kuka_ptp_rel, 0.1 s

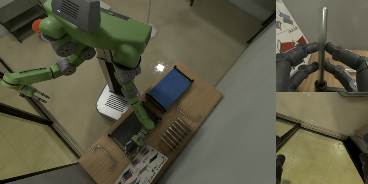R joints 33 -37 93 62 107 163 -17, 370 -387 240, 0 0 -100, 0 100 0, 126, tips 18 -74 147, 18 74 147, -18 74 147, -18 -74 147. L joints 55 -17 22 64 122 -85 3, 481 360 114, 97 -26 1, -26 -97 0, 6, tips 18 11 146, 18 -12 146, -18 -12 145, -18 11 146. Torso joints 714. Base. Camera 437 383 1303, -33 -11 -94, -39 92 3

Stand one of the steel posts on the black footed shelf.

L: GRIP(8.1)
L: SET_thumb({thumb_x 0.0, thumb_y 6.1, thumb_z 1.8})
L: SET_index({index_x 0.0, index_y -7.9, index_z 2.7})
L: SET_middle({middle_x 0.0, middle_y -7.9, middle_z 2.7})
L: SET_ring({ring_x 0.0, ring_y 8.0, ring_z 2.8})
